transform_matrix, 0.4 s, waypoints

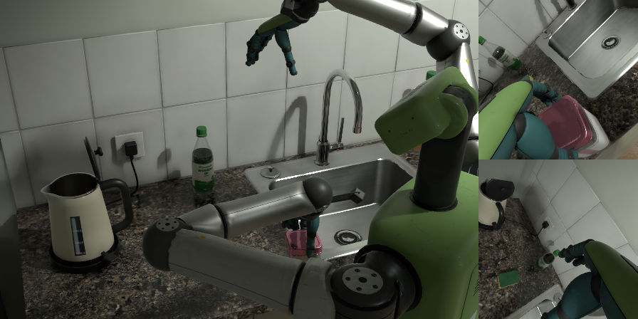R 544 -157 499, 0 0 -100, 99 13 0, 96, tips 15 -12 123, 21 106 124, 4 106 125, -13 107 122, -28 104 102. L 363 -72 131, -1 0 -100, -78 62 1, 75, tips 15 -2 124, 24 -92 125, 6 -93 125, -10 -43 56, -22 -42 51. Camera -275 867 989, 58 -65 -49, -74 -67 0
right matrix: -0.135 0.991 0.000 0.544 0.991 0.135 0.000 -0.157 0.000 0.000 -1.000 0.499; gripper: 0.096; thumb: 0.015 -0.012 0.123; index: 0.021 0.106 0.124; middle: 0.004 0.106 0.125; ring: -0.013 0.107 0.122; little: -0.028 0.104 0.102
left matrix: -0.621 -0.784 -0.013 0.363 -0.784 0.621 0.001 -0.072 0.007 0.011 -1.000 0.131; gripper: 0.075; thumb: 0.015 -0.002 0.124; index: 0.024 -0.092 0.125; middle: 0.006 -0.093 0.125; ring: -0.010 -0.043 0.056; little: -0.022 -0.042 0.051

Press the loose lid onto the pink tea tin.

right matrix: -0.135 0.991 -0.001 0.544 0.991 0.135 0.000 -0.157 0.000 -0.001 -1.000 0.499
left matrix: -0.620 -0.784 -0.012 0.363 -0.784 0.621 0.001 -0.072 0.007 0.009 -1.000 0.115; gripper: 0.061; thumb: 0.017 -0.036 0.121; index: 0.023 -0.074 0.126; middle: 0.006 -0.076 0.123; little: -0.022 -0.042 0.052
